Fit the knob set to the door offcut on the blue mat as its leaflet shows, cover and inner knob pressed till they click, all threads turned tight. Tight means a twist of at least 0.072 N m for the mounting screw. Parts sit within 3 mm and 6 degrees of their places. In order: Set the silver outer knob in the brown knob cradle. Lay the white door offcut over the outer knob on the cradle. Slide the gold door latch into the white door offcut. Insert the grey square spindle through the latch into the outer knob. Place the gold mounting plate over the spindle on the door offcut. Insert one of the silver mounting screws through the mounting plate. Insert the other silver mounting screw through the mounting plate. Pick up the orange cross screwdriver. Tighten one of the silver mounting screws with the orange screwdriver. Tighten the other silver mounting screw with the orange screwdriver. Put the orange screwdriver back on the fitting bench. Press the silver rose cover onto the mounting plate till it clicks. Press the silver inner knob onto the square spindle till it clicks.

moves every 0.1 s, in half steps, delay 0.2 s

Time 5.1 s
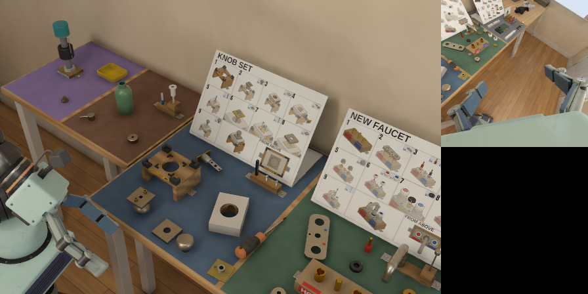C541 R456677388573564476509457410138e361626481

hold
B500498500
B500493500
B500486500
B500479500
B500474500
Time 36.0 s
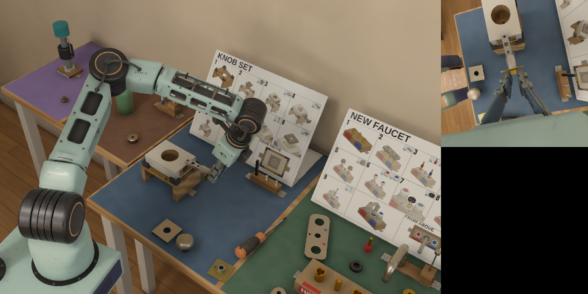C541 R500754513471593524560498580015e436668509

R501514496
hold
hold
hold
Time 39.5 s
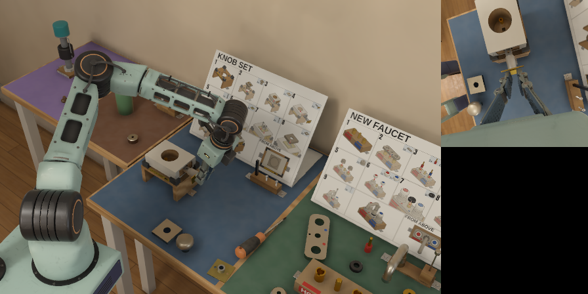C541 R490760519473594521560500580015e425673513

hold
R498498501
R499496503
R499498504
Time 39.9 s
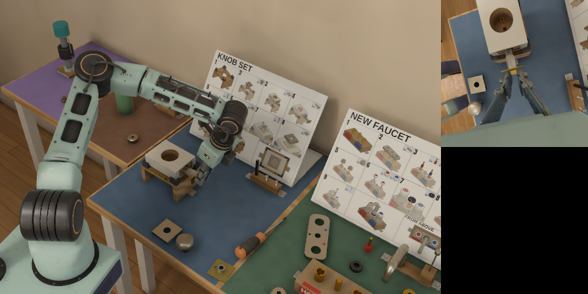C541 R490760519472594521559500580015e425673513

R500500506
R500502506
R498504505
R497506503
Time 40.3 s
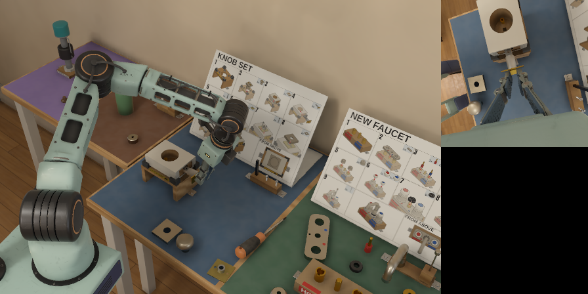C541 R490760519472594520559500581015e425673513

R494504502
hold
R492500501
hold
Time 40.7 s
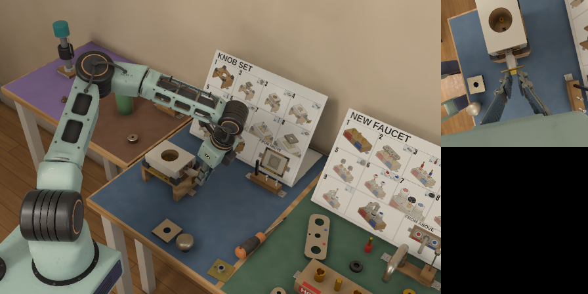C541 R490761519472594521559500580015e426673513

R494498502
R496498506
R494500508
R491500510
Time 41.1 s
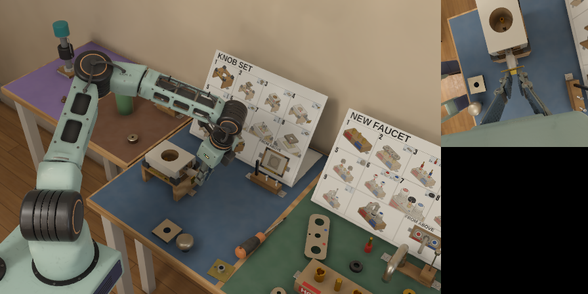C541 R490760519472594520560500580015e425673513

R487500511
R500500500500500500500
R500502500501500502500
hold
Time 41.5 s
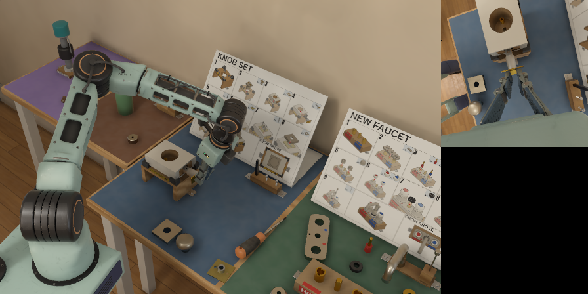C541 R490760519473594520559500580015e424672513

hold
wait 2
R499500503
R500498506503500501500
R503498508
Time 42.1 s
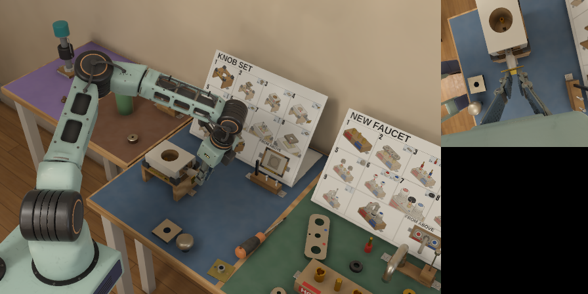C541 R490761519472594520559500581015e425673513

R500500506
R498504505
R496506501
R494504500
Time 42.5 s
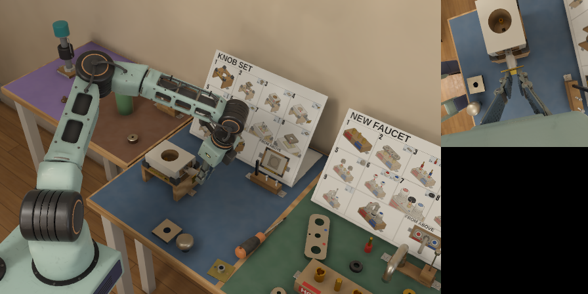C541 R490760520472594521559500581015e426672513

R493502498
R491498499
R491496499
R494494502
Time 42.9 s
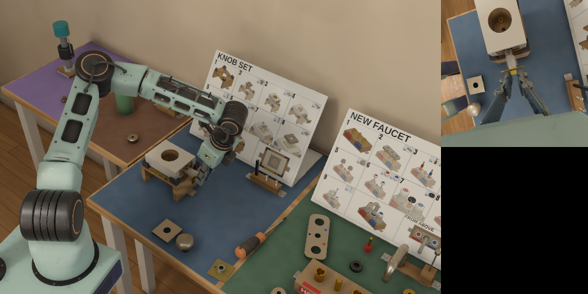C541 R490761519472594521560499580015e425672513

R496494506
R498496507
R499500509
R499502509
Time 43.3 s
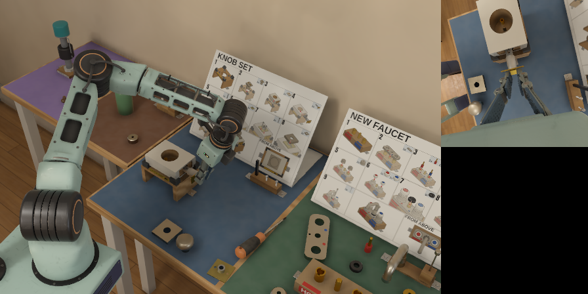C541 R490760519473594521559500580015e425672513

R496504506
R492504503
R489504504
R486502509
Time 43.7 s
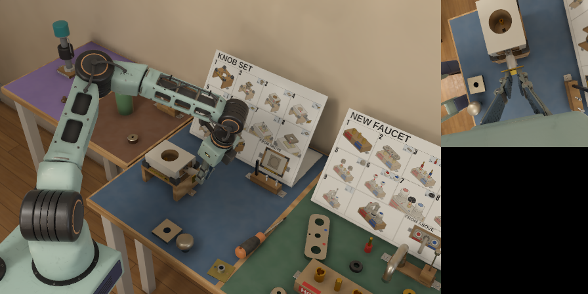C541 R490760520472594521559500580015e426672513

R483500512
R500500500
hold
R502502499
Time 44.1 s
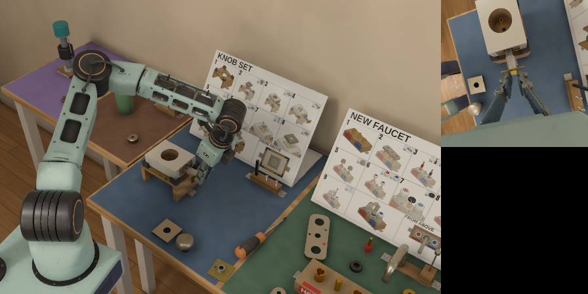C541 R489760520473594521560500580015e424672513

hold
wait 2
R499502498
R497504497
R495502498
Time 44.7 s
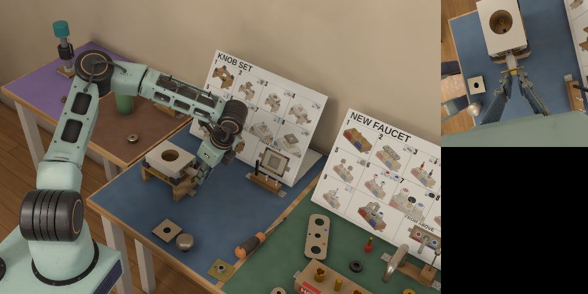C541 R490760520472594521559500581015e425672513

R497496497
R500492500
R501492504
R502496506
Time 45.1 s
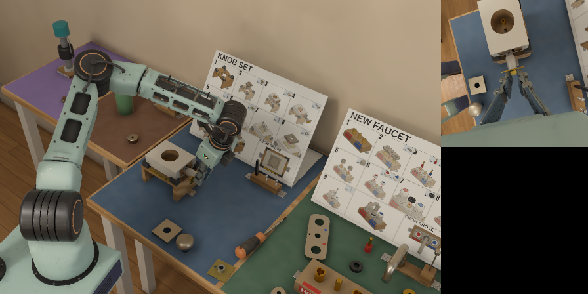C541 R489760519472594521559500580015e425672513

R505500507
R505504507
R501506504
R500508500
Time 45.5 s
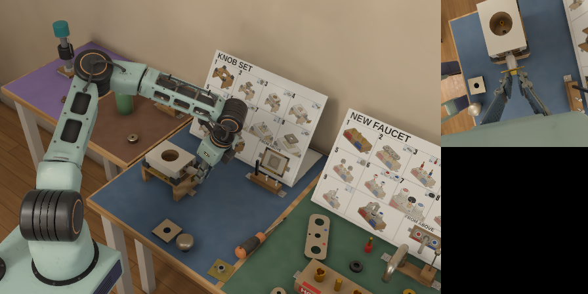C541 R490760520472594521559500581015e425672513

R497508497
R496504495
R494498494
hold
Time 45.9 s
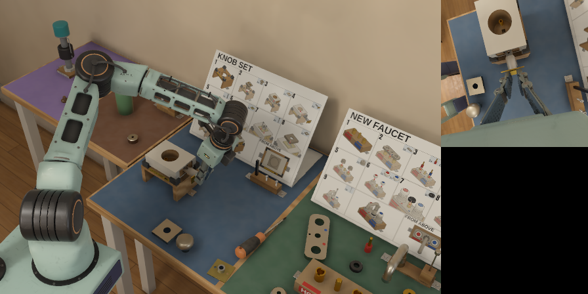C541 R489761520472594521559500580015e425672513

R501494502
R502494506
R496498506
R491500505
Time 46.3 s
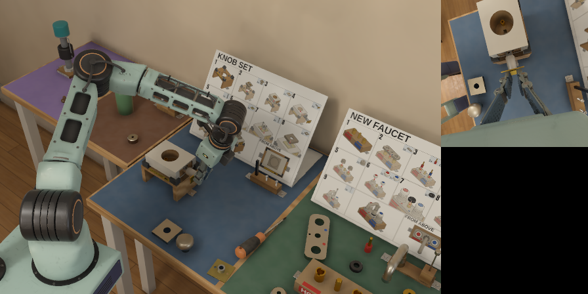C541 R489760520472594521559500581015e425672513

R492500507
R494500506
R493500505
R491500505
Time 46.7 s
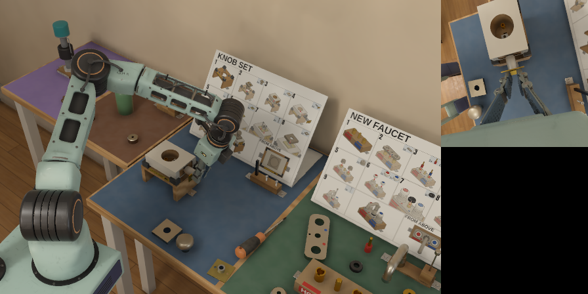C541 R488760521472594521559500580015e423671513

R492500507
R492500507
R491500505
R491500505
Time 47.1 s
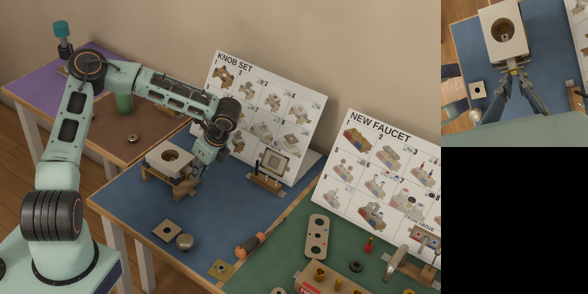C541 R486761523472594521559500580015e422671513

R492498507
R492498507
R491500505
R491500505
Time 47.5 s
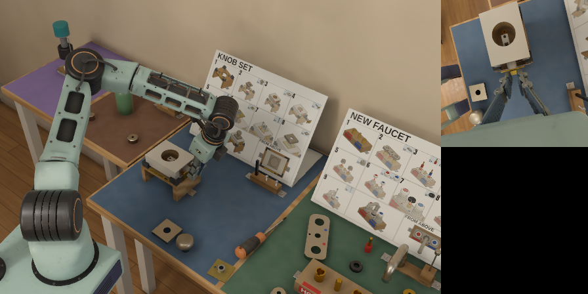C541 R484760524472594521559500580015e420671513

R493500505
R494500506
R492500507
R491500505
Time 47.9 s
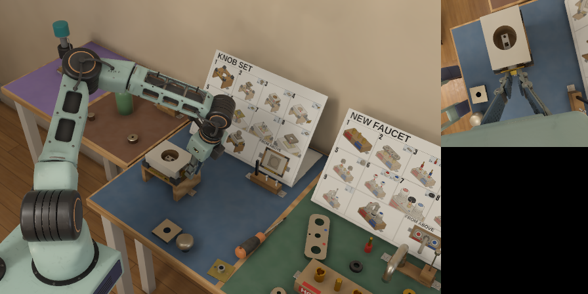C541 R482761525472594521559500580015e418671513

R491500505
R493498505
hold
R500500500
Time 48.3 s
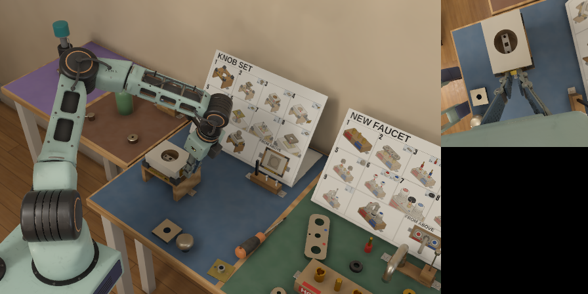C541 R480761527472594521559500581015e416671513

hold
R500500500
R500500500500500500515
hold
hold
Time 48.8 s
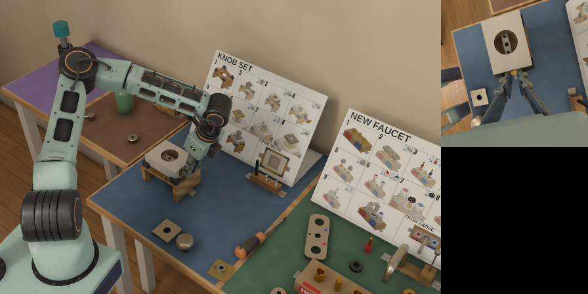C541 R480761527472594521559500581015e416670513

hold
R507488495
R518464485
R521458482e513490495
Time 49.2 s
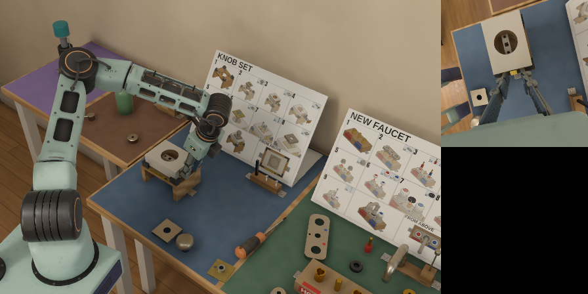C541 R480761527472594521559500581030e416670513

R514476491e508496497
R504496499498500501500
hold
R500500500
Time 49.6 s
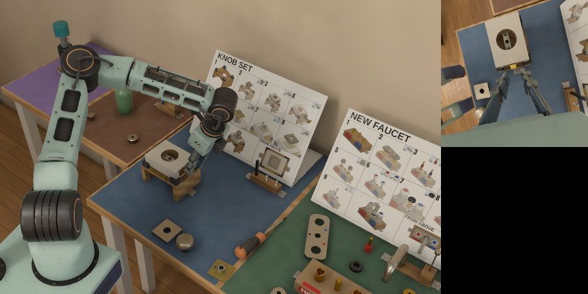C541 R483754524472594521559500580030e418668512

R503494501496490495500
R512480504486472486500
R518476504477452476500
R523484505470438470500
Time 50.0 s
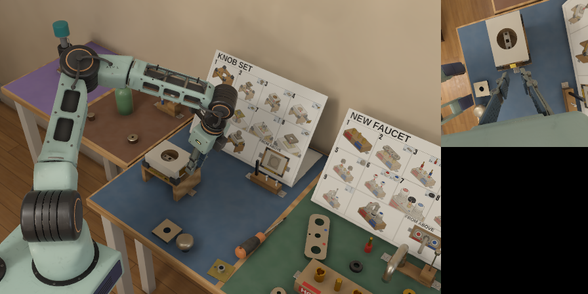C541 R484753524473595517555501584030e418668512

R525494506467432467500
R527496505466430465500e444520505
R527496505467430467500e441502495
R528494507467430467500e435502491
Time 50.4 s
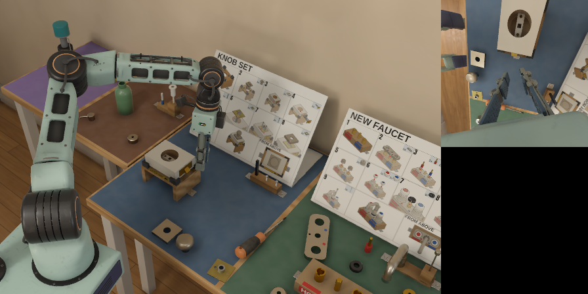C541 R489750525496599487512514598030e409673514

R528496507466430465500e428508489
R528496507466430465500e423512485
R528496507468430465500e423508481
R528496507468430465500e424510478
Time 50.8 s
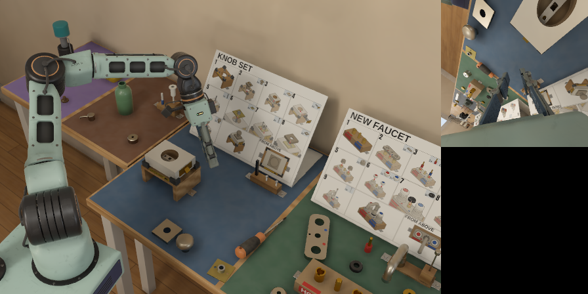C541 R495749527533590471469540586030e396674512

R527496510466430465500
R527496510466430465500
R526498508466430465500
R525496506466430465500
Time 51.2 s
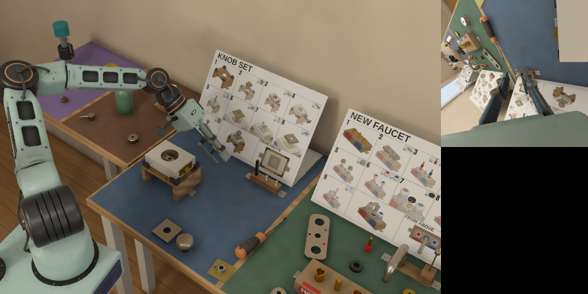C541 R502748530569570478446568549030e380677508

R526498508465430468497
R529498509462430471500
R527500510458432479500
R527502510452432485500
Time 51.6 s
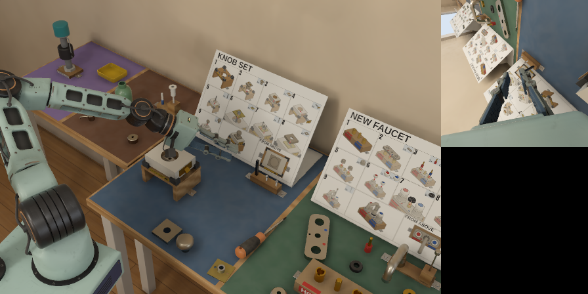C541 R507747532587549502451587507028e369681503

R527506510450434490500
R527506510449436493500
R526506512447436493500
R525506510447436493500
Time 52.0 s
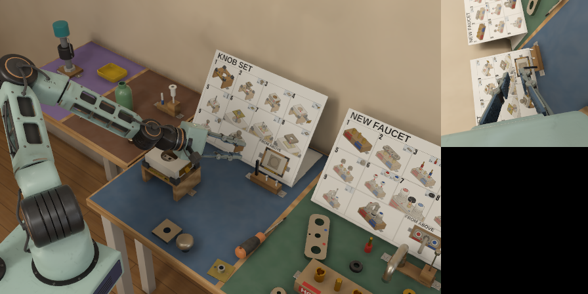C541 R514747535583544534477583450027e380671505

R527506510449436493500
R527506510449434493500
R525506510449436493500
R524506508448436491500
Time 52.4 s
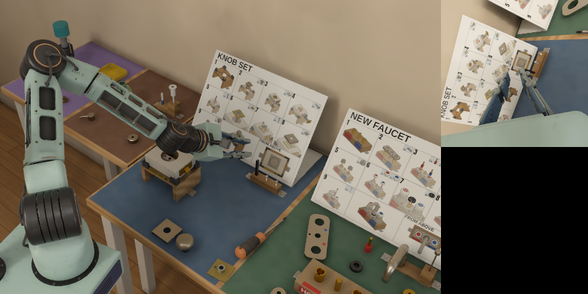C541 R520748538565556551516556419027e398662507

R522506507448436491500
R519508506448436491500
R521512505453442493500e551512505
R524524507464458496500
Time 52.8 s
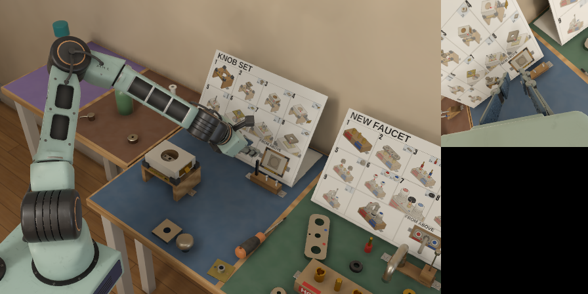C541 R525749540545573552559519422027e414660508

R521526505480476497500
R512514504490488497500
R503502501
hold
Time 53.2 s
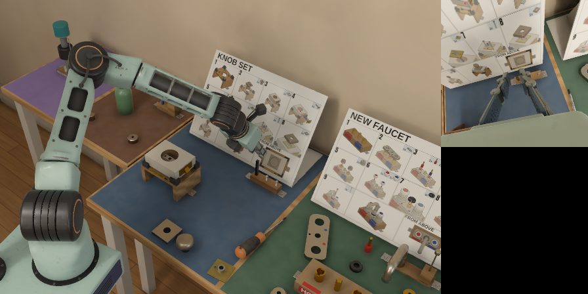C541 R529754541534583545579500439027e423664510

hold
R501516502503502501500
R503532501504502501500
R503540501
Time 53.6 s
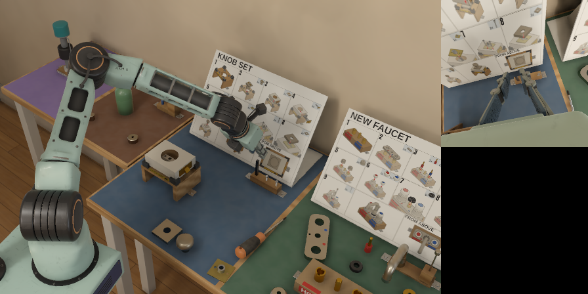C541 R529754541535582545580499440027e424665510

R500540500
R500532500
R501520497
R499510498
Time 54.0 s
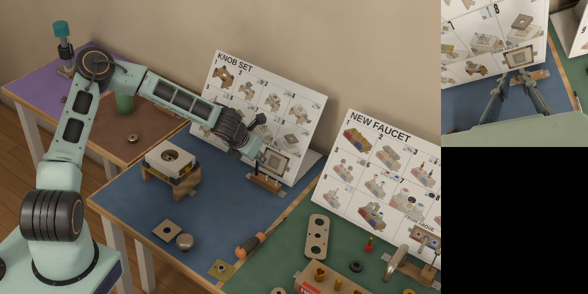C541 R530762542535582546579501439027e426669512

hold
hold
R500498500500500500473
hold
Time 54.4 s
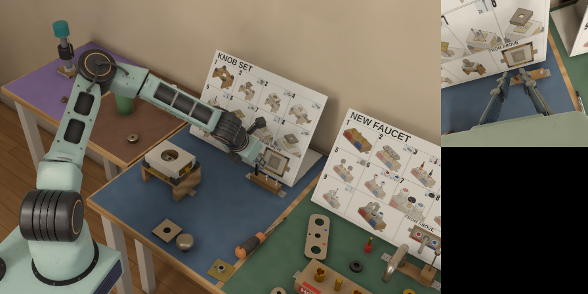C541 R530764541535582546579501439027e426671512

hold
hold
hold
hold
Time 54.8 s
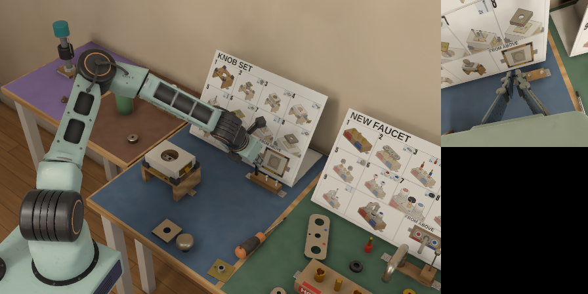C541 R530764541535582546579501439008e426671512

hold
hold
R501472502
R501446502
R498434501
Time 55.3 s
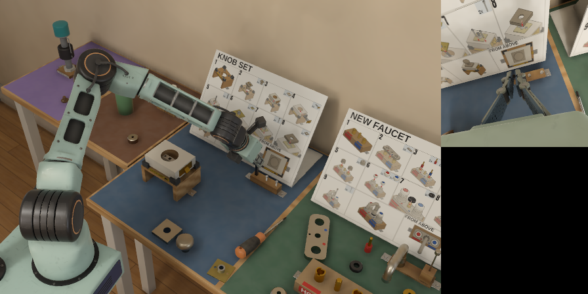C541 R530764541535582546579501439007e426671512

R492436501
R478436499
R460436500e454454478
R427446498e427450473
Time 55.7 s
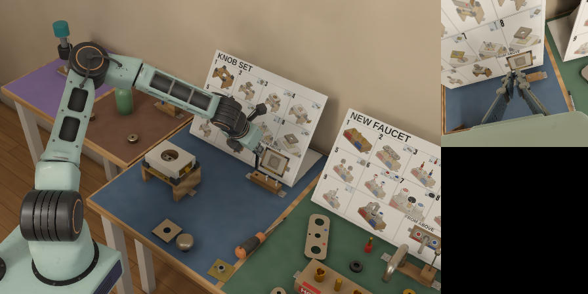C541 R529751542535582546579501439007e423664510

R399460497e403454466
R384468497498500501500
R382476495
R382482497498500501500
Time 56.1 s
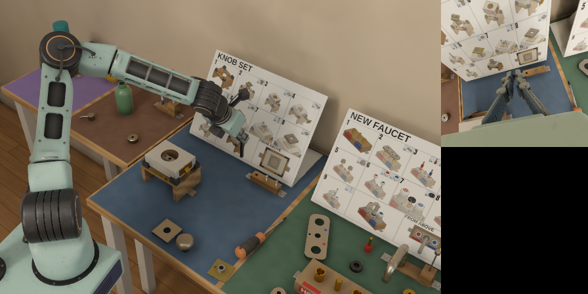C541 R514739541535581546579501439007e407654503

R380488496
R382492495498500501500e390498441
R384498495e394510440
R395510497
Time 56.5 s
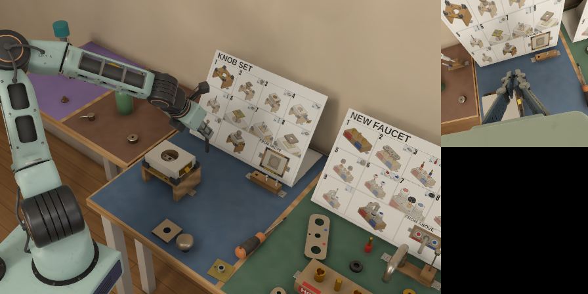C541 R488735539535582546579500439007e383648491

R414518497498500501500
R451514498
R485504501
hold
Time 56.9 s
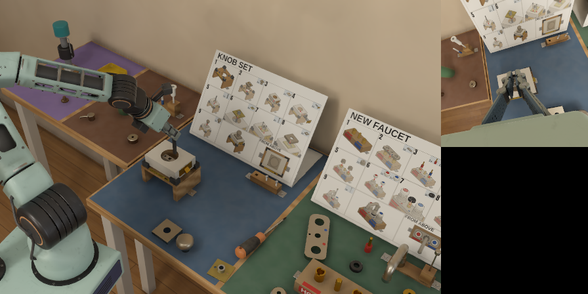C541 R465736538535582545579500439007e363650479

R500500500
hold
hold
hold
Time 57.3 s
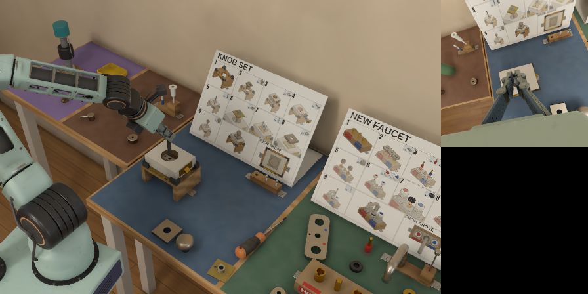C541 R463737538534582545579500439007e361651478

R501502502
R499506503502500499500
R499510503
R500512500502500499500
R500510500
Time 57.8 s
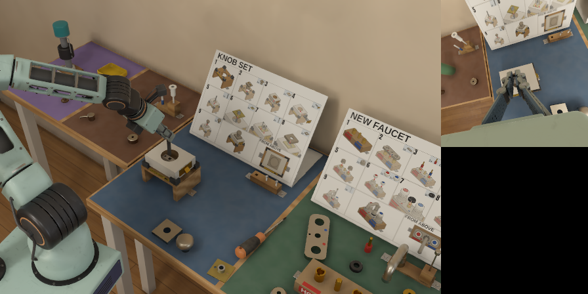C541 R463738538535582545579500439007e361651478

R500510500
R500510500
R500512500
R500512500
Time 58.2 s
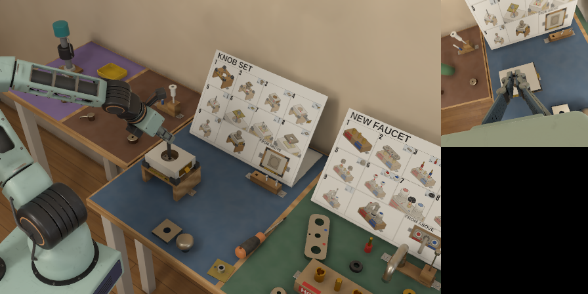C541 R463740539535582546579501439007e362651479

R502510499
R502510499
R500510500
R500510500
